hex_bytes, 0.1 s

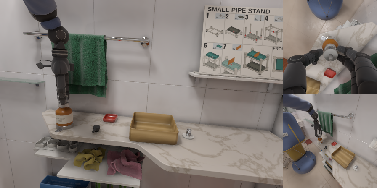R -337 205 649, 0 100 0, -41 0 91, 41, tips 0 -32 177, 15 31 178, -15 31 178. Camera 345, 2 25 97, 100 -7 0

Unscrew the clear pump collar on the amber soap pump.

8058058047FC801894BBD800800800800800800800800800
